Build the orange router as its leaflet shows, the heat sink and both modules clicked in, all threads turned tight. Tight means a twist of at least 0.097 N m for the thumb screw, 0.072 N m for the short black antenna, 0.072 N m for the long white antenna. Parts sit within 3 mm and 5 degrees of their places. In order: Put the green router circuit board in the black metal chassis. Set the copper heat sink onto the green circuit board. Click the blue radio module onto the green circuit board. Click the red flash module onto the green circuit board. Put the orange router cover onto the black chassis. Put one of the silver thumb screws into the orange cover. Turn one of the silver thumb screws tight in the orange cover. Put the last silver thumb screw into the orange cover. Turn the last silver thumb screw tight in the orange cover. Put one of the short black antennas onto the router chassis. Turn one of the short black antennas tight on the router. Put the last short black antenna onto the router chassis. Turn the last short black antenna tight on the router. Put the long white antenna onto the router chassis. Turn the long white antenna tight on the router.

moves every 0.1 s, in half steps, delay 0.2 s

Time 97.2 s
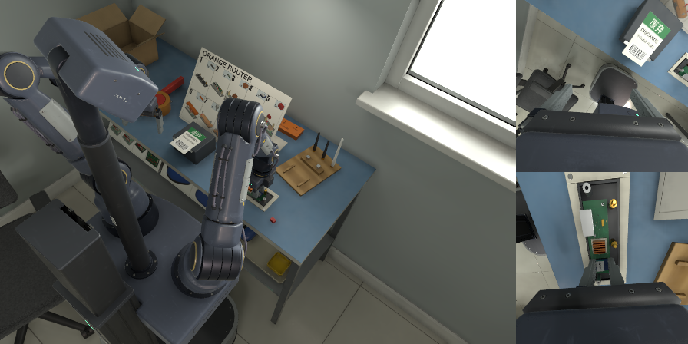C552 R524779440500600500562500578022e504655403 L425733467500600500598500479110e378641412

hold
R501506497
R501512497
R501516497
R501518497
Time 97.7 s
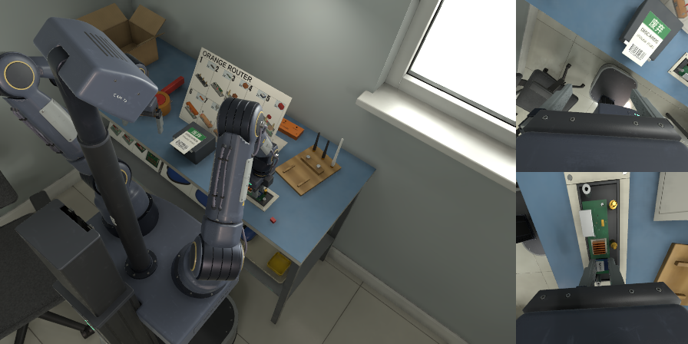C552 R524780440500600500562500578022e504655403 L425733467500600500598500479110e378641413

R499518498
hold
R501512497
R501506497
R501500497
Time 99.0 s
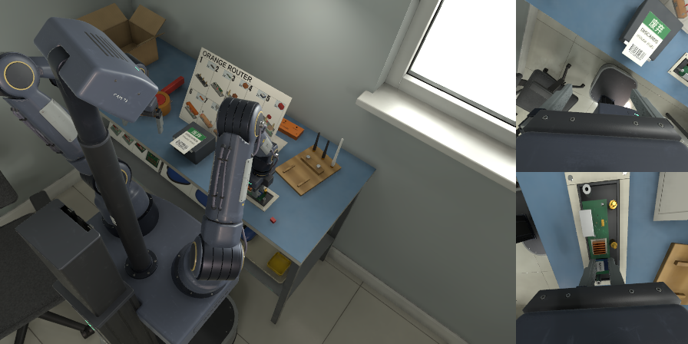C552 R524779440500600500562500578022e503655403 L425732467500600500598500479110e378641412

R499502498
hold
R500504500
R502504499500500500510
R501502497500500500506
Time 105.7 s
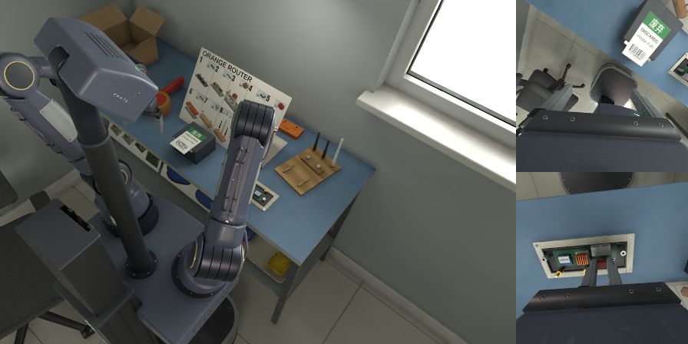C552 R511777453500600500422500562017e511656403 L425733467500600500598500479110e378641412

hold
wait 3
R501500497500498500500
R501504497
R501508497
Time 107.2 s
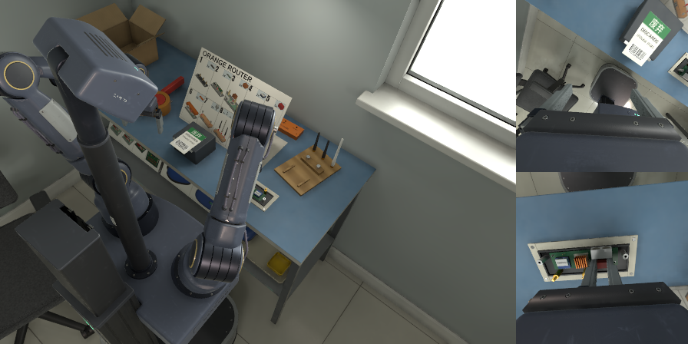C552 R511779452500600500421500561017e511658405 L425732466500600500598500479110e378641413

R501520497
hold
R501514497
R501506497
R501500497
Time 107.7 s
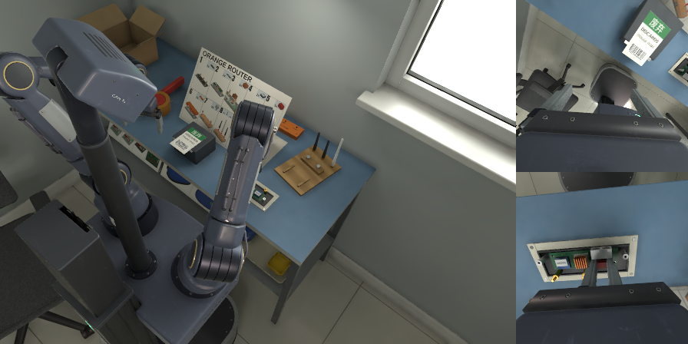C552 R511780452500600500421500562017e511658405 L425733466500600500598500479110e378641413

R501496497
R501494497
hold
hold
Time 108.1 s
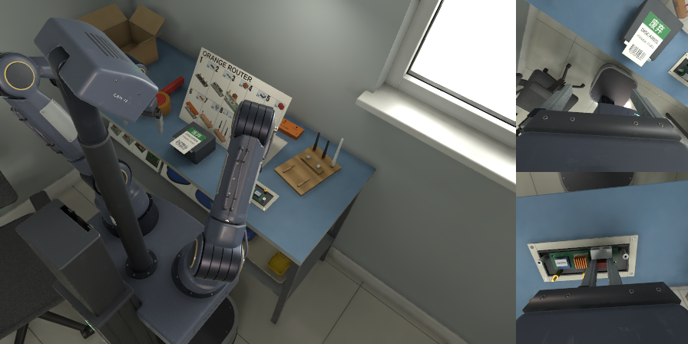C552 R511779452500600500421500562017e512658405 L425733467500600500598500479110e378642413

hold
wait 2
R499502498
R499504498
R501504497500500500510
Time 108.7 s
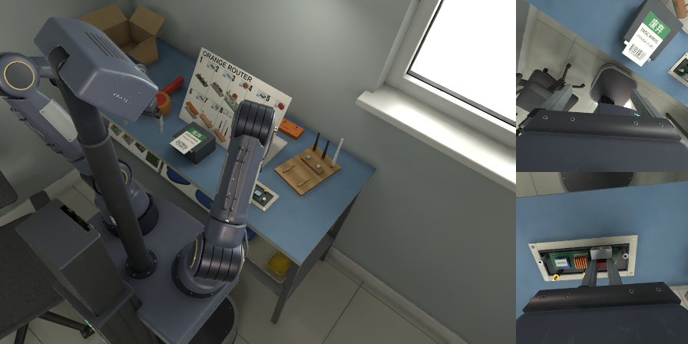C552 R511779452500600500421500561017e512658405 L425732467500600500598500479110e378641412

R502500499500500500505
hold
hold
hold
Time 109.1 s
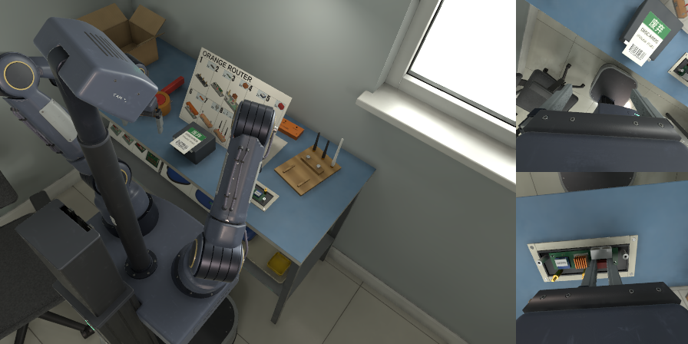C552 R511780452500600500421500562017e511658405 L425733467500600500598500479110e378641412

hold
hold
hold
R501486497
R500472496
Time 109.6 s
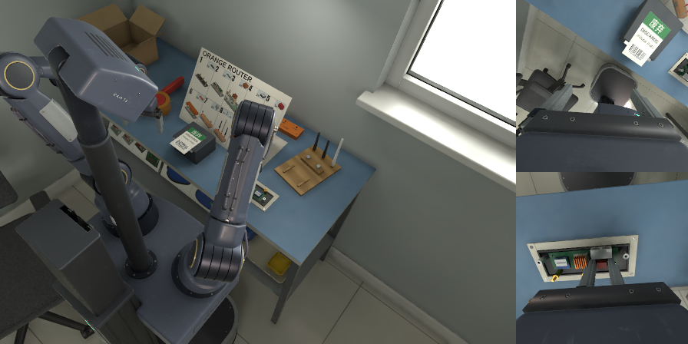C552 R511780453500600500421500562022e512658405 L425733467500600500598500479110e378641412

R495452492
R490438485
R482430471
R474428460
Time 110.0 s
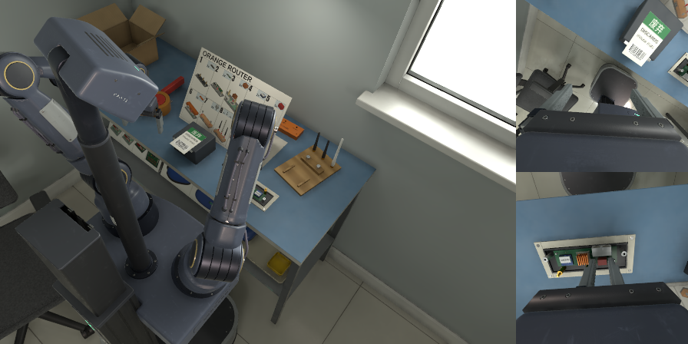C552 R511774452500600500421500562022e511655402 L425733467500600500598500479110e378641412

R473438462
R479452468
R486468478
R491480487
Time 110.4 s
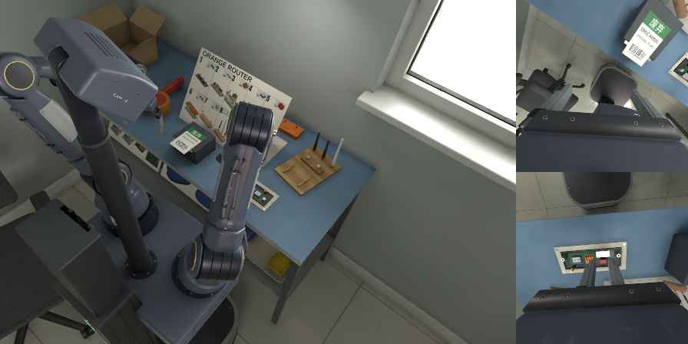C552 R506760445500600501421500562022e509646389 L425732466500600500598500479110e378641413

R496490493
R498496497
hold
hold
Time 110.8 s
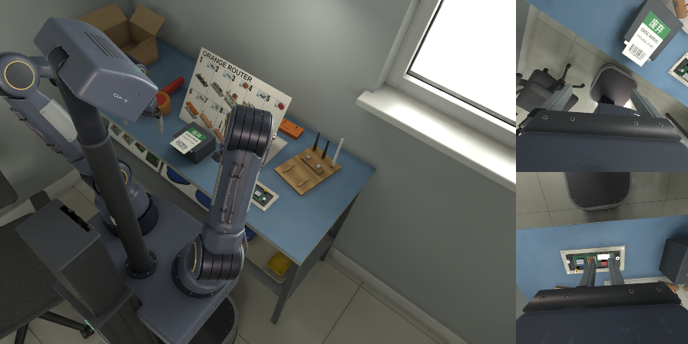C552 R504755442500600500421500562022e508643385 L425733467500600500598500479110e378641413

B500500503
B500498513
B501496528
L501498497 B501495542
B502494554
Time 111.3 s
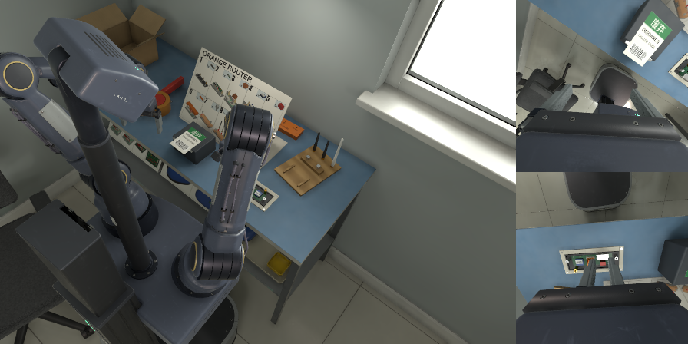C552 R502755443500600500420500560022e508643385 L424733466500600500598500481110e378641411

B502493563
B502492569
B502491573
B502491573
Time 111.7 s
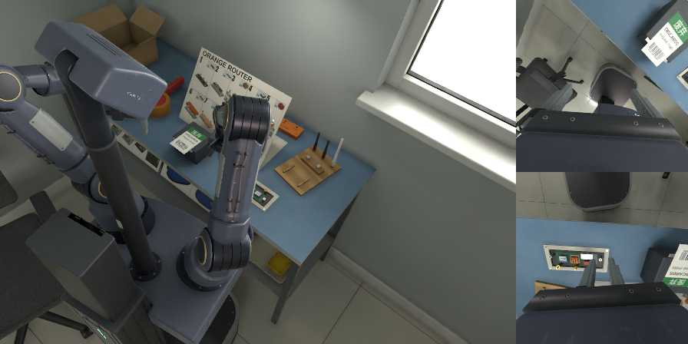C552 R493755450500600500412500547022e507643394 L412733461500600500600500496110e374641400

B502492571
B502492566
B502493555
B502495544
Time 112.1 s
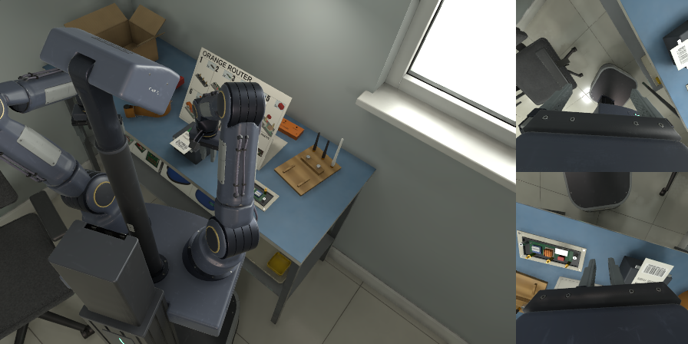C552 R477755457500600500404500527022e503643406 L395732450500600500598500517110e372641383

B501497531
B500498516
hold
hold
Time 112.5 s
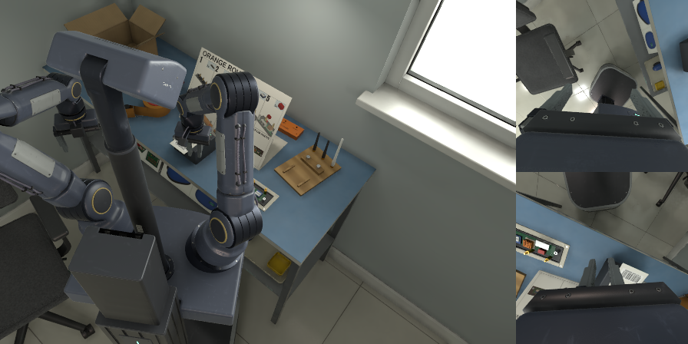C552 R466755460500600500401500514022e499643412 L387733442500600500595500531110e373641372

hold
R503498498500502500540
R517496496498512501540
R534494494497526502540
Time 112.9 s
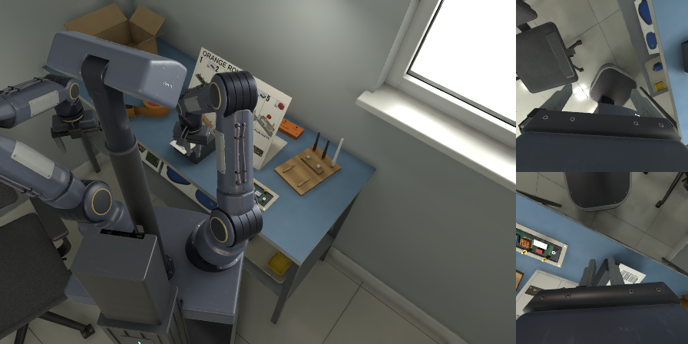C552 R466755460500600500401500513022e499643413 L386733442500600500595500531110e373641371

R562492493494550502540
R589488490492572503540
R604484488492584505529
R608484487491590508500
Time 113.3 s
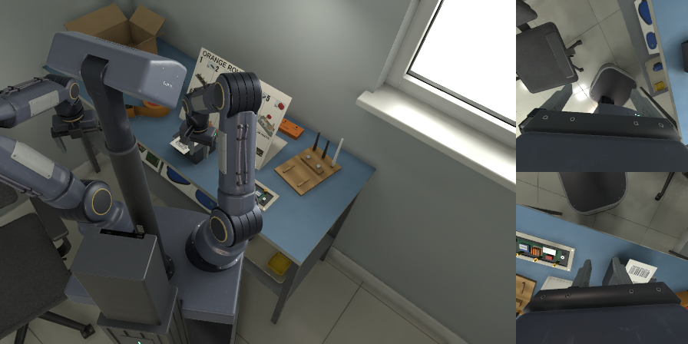C552 R473754459499600498406500533046e503642411 L386733442500600500595500531110e373641371

R608484490491590508500
R609484492492590510500
R604484492495588510500
R605484494498588511500
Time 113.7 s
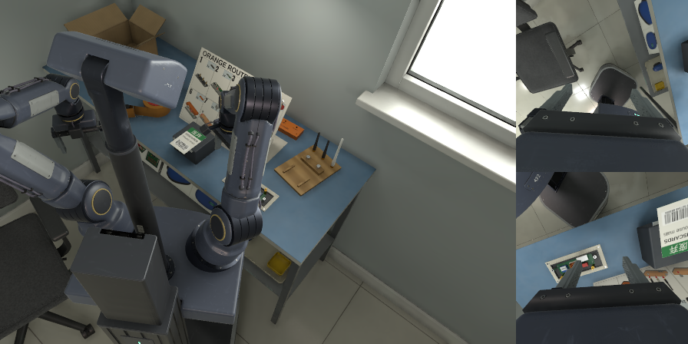C552 R496751457491599494446500584075e514640404 L386733442500600500595500531110e373641371

R614484503500590512500
R615484516500586512500
R612488537501572509500
R610490560503560508500
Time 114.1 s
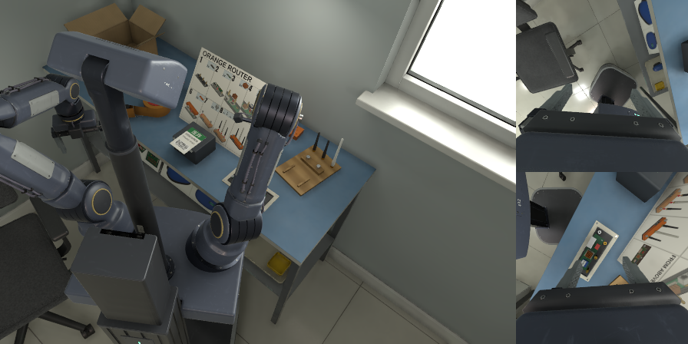C552 R519747457480598502510500600075e524639396 L386732441500600500595500531110e373641371

R598496582503540505500
R586498597504522502500
R574500604504510502500
R569502608504504502500
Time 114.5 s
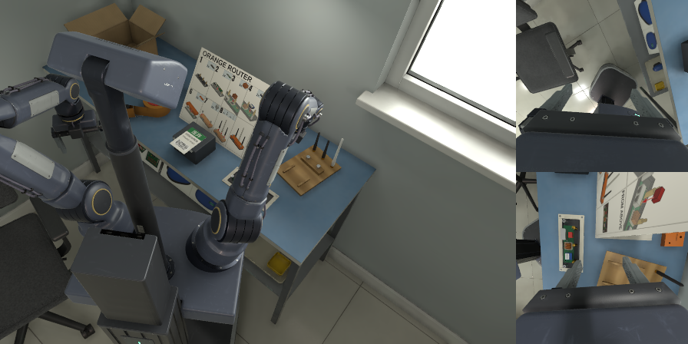C552 R542745468477596513552501585075e527643405 L386732441500600500595500531110e373641371

R564504606504502502500
R562506607504502502500
R551520605504502502500
R532538594504502502500
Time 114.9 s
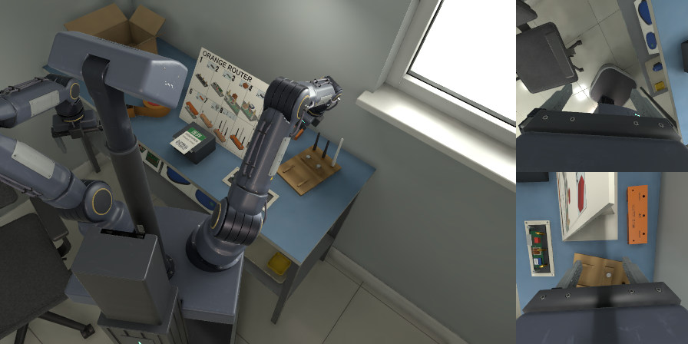C552 R558746491476596516557501582075e532655424 L386732442500600500595500531110e373641371

R509560580504502502500
R490574561505500504500
R480574546
R478566533
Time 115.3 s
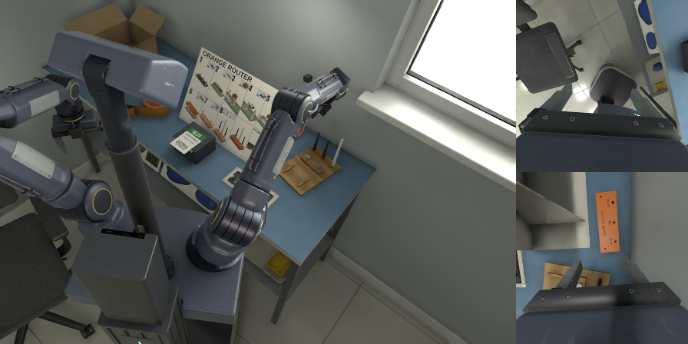C552 R566754512474595518558501581075e538676440 L386732442500600500595500531110e373641371

R483546521503500501500
R489528509
R495510503
hold
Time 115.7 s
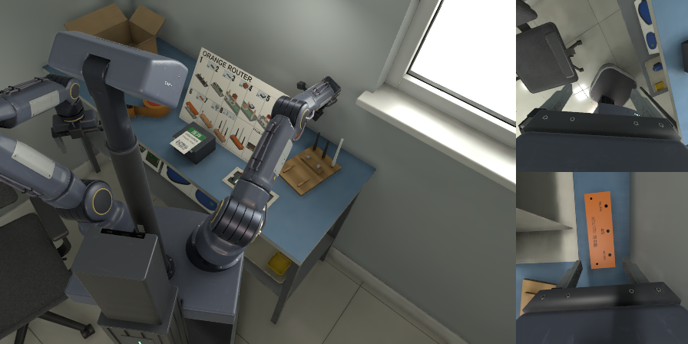C552 R563768519472594519558501582075e539688445 L386732442500600500595500531110e373641371

hold
hold
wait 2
R496498498
hold
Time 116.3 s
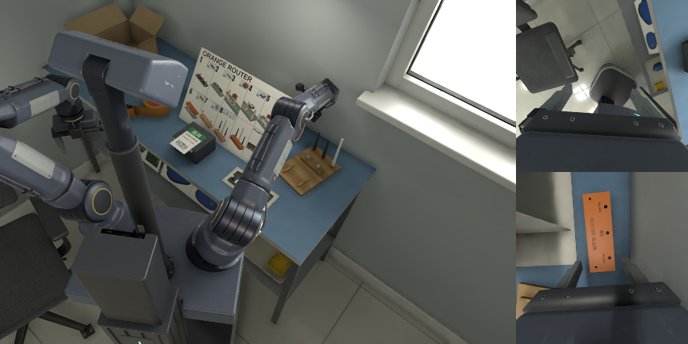C552 R562770520472594520558500582075e539688446 L386732442500600500595500531110e373641371

hold
hold
R496510500
R492524503
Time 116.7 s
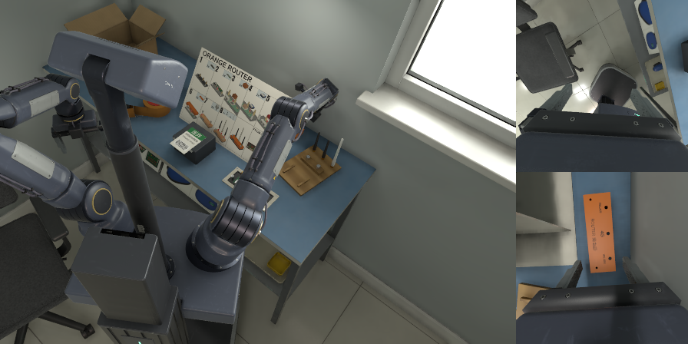C552 R562770520472594520558500582075e539688446 L386732442500600500595500531110e373641371

R486534504
R487536506
R489532505
R492524503
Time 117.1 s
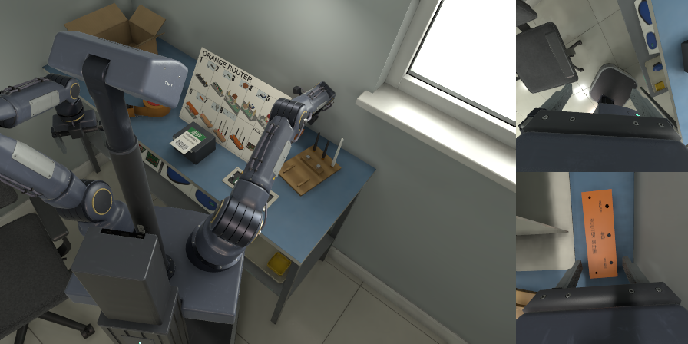C552 R560775521472594520558500582075e538691447 L386732442500600500595500531110e373641371

R496510500
R497502499
hold
hold
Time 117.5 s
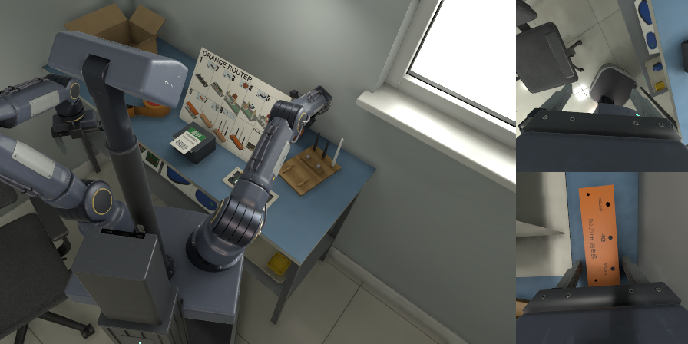C552 R558780522472594520558500582075e538694448 L386732441500600500595500531110e373641371

hold
R501498497500500500460
R501498497500500500460
R499498498500500500460
R499498498500500500460
R499498498500500500490
R499498498500500500490
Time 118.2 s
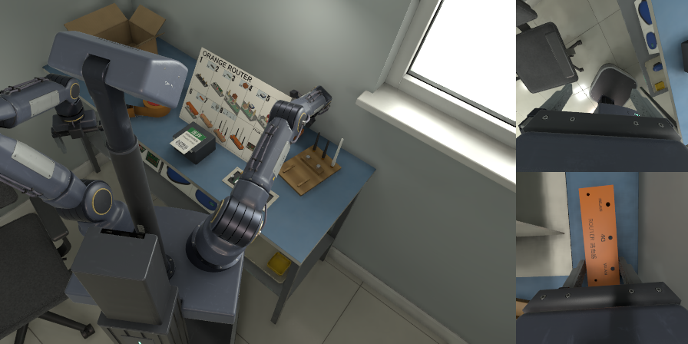C552 R558780522472594520558500582058e538694448 L386732442500600500595500531110e373641371

R500498500500500500490
hold
R501498497
hold
hold
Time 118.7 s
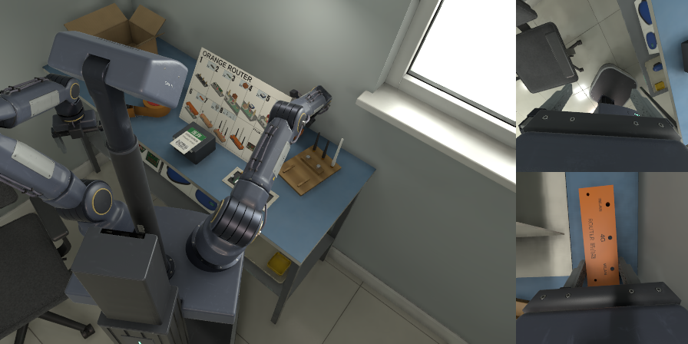C552 R558780522472594519558500582057e538694448 L386732442500600500595500531110e373641371

hold
hold
R504484495
R509466492
R512440485
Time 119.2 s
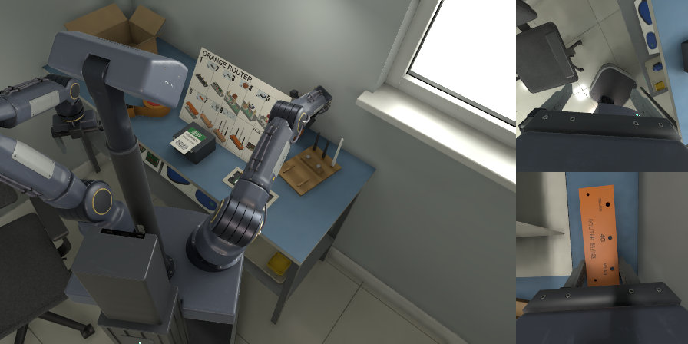C552 R558780522472594519558500582057e538694448 L386732442500600500595500531110e373641371

R515416479
R519398474
R522388467e495440470
R526390455500504500500
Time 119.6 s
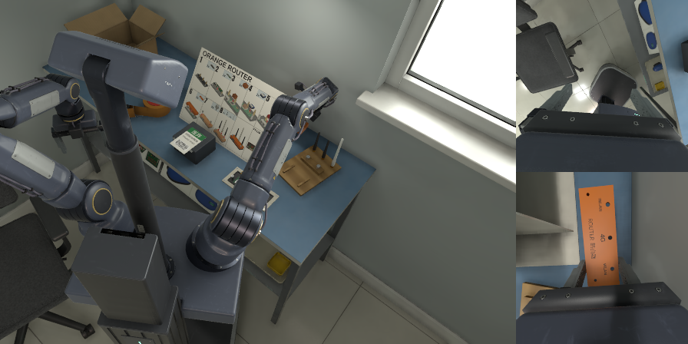C552 R561765519472594520558500582057e538686445 L386732441500600500595500531110e373641371

R528402439500510500500
R534432416500518500500
R534462397500524500500
R533480386498526501500
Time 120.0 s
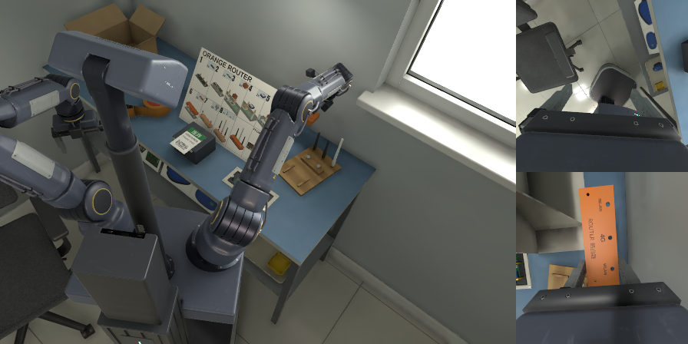C552 R567744508474594522562499578057e537670436 L386732442500600500595500531110e373641371

R527488380498522501500
R517496379500512500500
R505500378500504500500
R488506379500498500500
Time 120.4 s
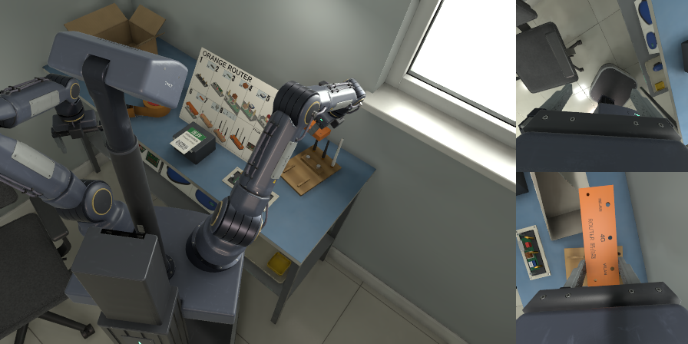C552 R574740483477594526575500567057e537654419 L386732441500600500595500531110e373641371

R473514389498492501500
R456524409498486501500
R441534431498482501500
R435536451500482500500
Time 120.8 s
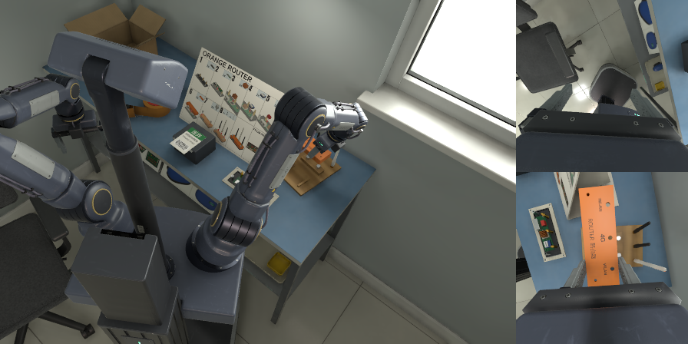C552 R570743459477594525573500569057e536645401 L386732441500600500595500531110e373641371

R437534462500484500500
R450526475500488500500
R464520485
R476512489500498500500
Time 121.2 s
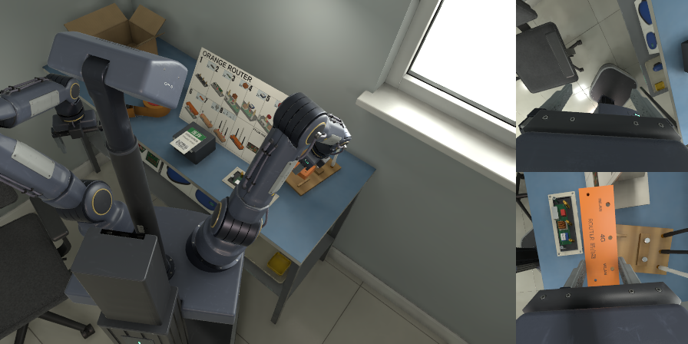C552 R557751449474594522564500577057e535642393 L386732441500600500595500531110e373641371

R483508492
R492504495
R496500498
R499498498
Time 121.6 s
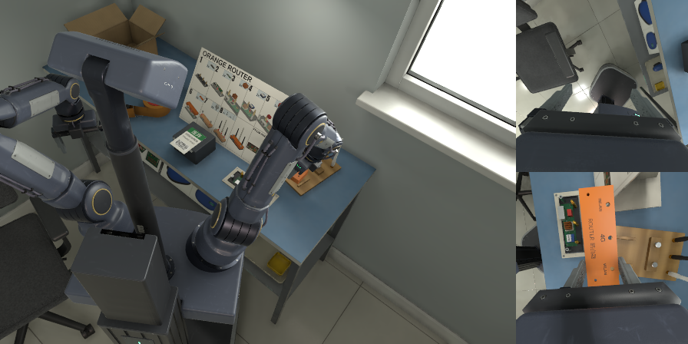C552 R552753447474594521562500578057e535641392 L386732441500600500595500531110e373641371

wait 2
R487506494
R472514490
R453522485501500502500
R437530479
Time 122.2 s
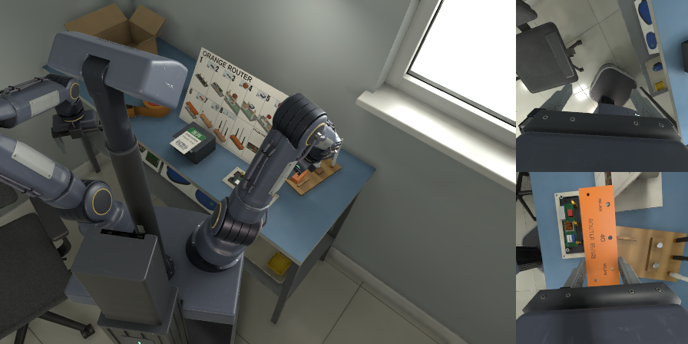C552 R551754447473594521562500578057e535641392 L386732441500600500595500531110e373641371

R425536477
R428536477
R434536479
R446532483
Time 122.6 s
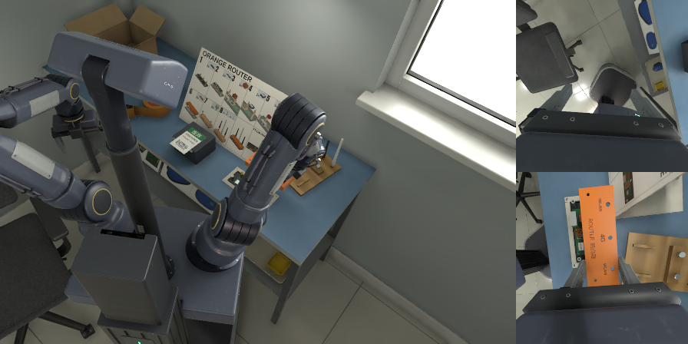C552 R538761444473594522562500578057e534641392 L386732441500600500595500531110e373641371

R464530488
R480530491501498502500
R492530495
R499528498
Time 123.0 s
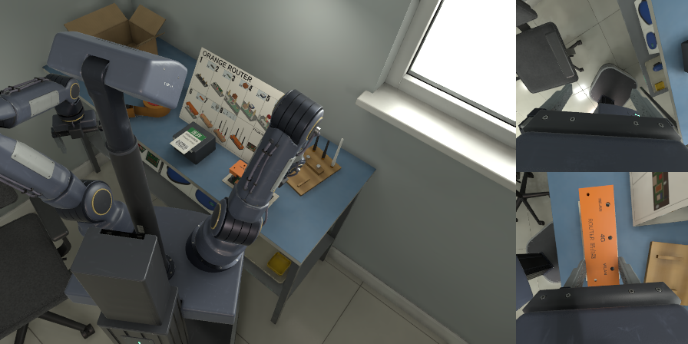C552 R526768440473594521562500578057e534642396 L386732441500600500595500531110e373641371

R500522500
R500516500
R501512497
R501510497
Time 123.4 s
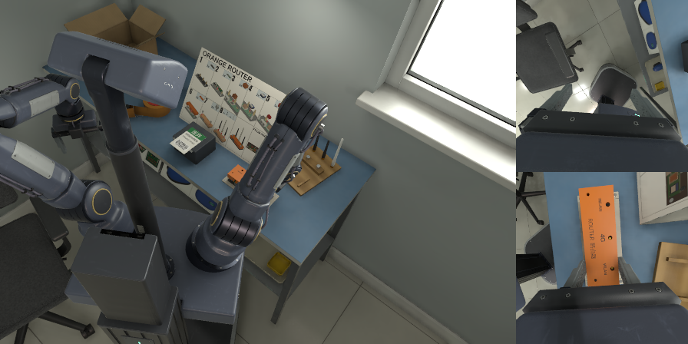C552 R526775440472594521562500579057e538646402 L386732442500600500595500531110e373641371

R499510498
R499508498
R499504498
hold
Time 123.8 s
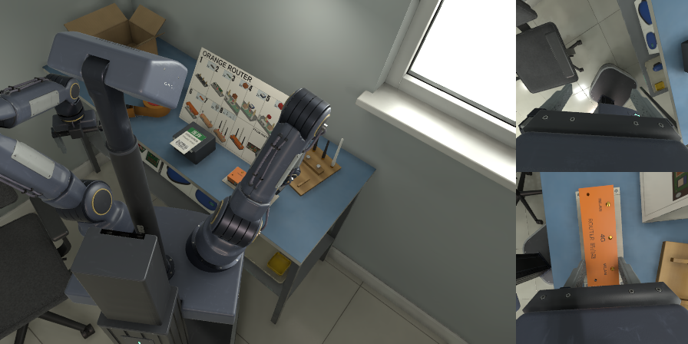C552 R526777440472594521562500579057e540648405 L386732441500600500595500531110e373641371

hold
R499502498500500500512
hold
hold
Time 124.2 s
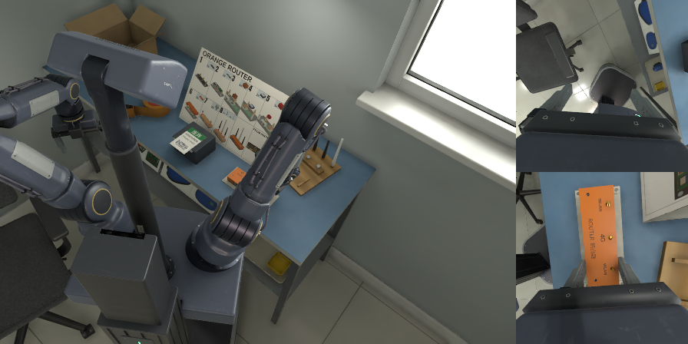C552 R526778440473594521562500579057e540648405 L386732441500600500595500531110e373641371

hold
hold
hold
hold
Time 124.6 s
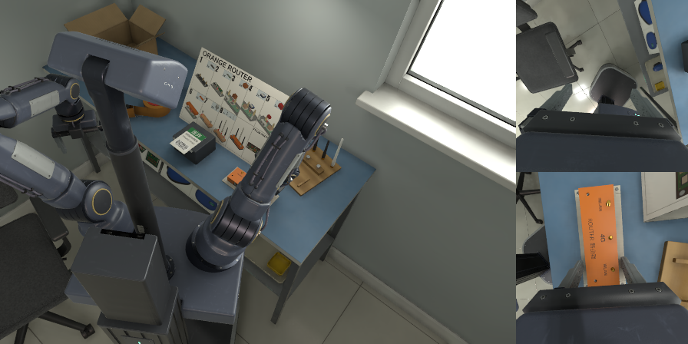C552 R525778440473594521562500579069e540648406 L386732441500600500595500531110e373641371

hold
R504484495
R511468495500498500500
R522452500499486498500
R537446509498470497461
R551458531496446491500
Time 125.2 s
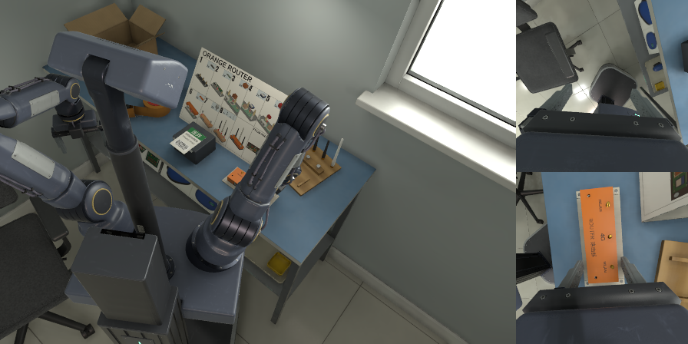C552 R527775440473594521561500579069e538646403 L386732442500600500595500531110e373641371

R565474553496424486500
R567486564496416483500
R568490568498414482500
R567490566501416483500
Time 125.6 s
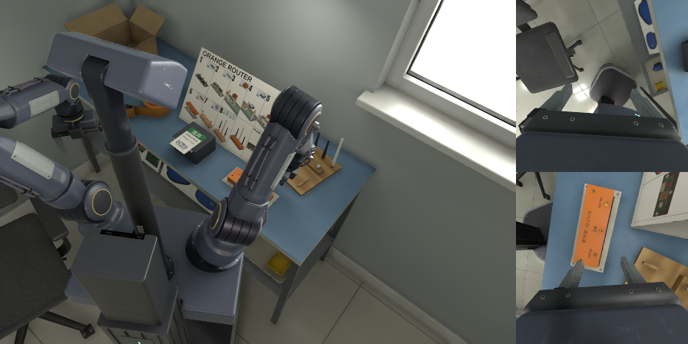C552 R537766446473596509528499596069e534644403 L386732441500600500595500531110e373641371

R569490570504414483500
R567490571507414486500
R567490571510414486500
R563490569511420488500
